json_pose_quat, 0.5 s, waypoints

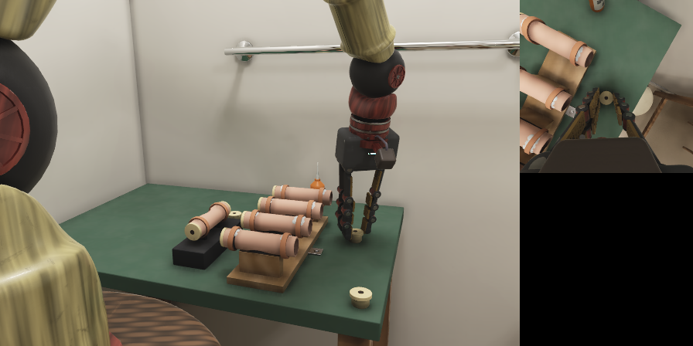R 520 -378 36, 21 3 -98, 13 -99 0, 28. Camera -233 -183 336, 97 -3 -26, -4 -100 -2
{"arm": {"position": [0.520, -0.378, 0.036], "rotation": [0.009, -0.992, -0.064, -0.105], "gripper": 0.028}}

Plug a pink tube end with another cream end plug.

{"arm": {"position": [0.520, -0.378, 0.083], "rotation": [0.000, -0.998, 0.045, -0.043], "gripper": 0.018}}
